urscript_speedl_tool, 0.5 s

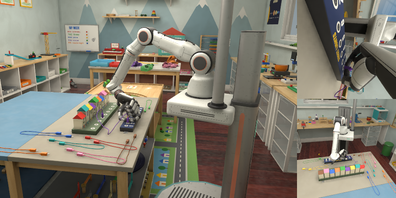R -114 541 1376, -12 56 -82, 98 -5 -18, 1, tips 22 51 154, 26 82 157, 9 64 89, -14 61 80, -31 60 73. Base. Camera 1338, 0 28 96, 100 -2 0

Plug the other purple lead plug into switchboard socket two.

speedl(in_tool([-0.022, 0.004, -0.009, 0.00, 0.00, 0.00]), a=5)
rq_move(241)
set_thumb([0.003, -0.007, 0.000])
set_index([-0.002, 0.012, 0.001])
set_middle([0.000, -0.006, 0.023])
set_ring([0.001, -0.006, 0.014])
set_little([0.000, -0.004, 0.015])
set_base([0.000, 0.000, 0.000])
